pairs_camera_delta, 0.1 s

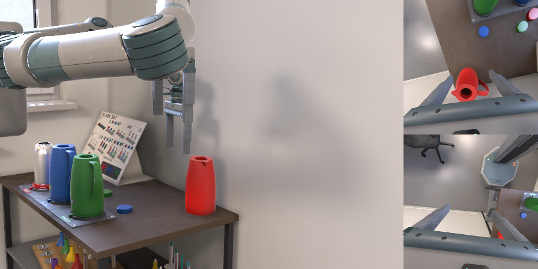R -74 -51 1224, -2 98 18, -58 -16 80, 128. L -86 46 1783, -2 98 18, -54 -17 83, 110. Base. Camera 626, 2 -98 -19

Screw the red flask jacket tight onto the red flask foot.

R: position x=+0 y=+0 z=+0 | L: position x=+40 y=+3 z=+8 rotation rx=+1.0 ry=-27.7 rz=-5.6 | base forward=+0 left=+0 turn_left=+0.0
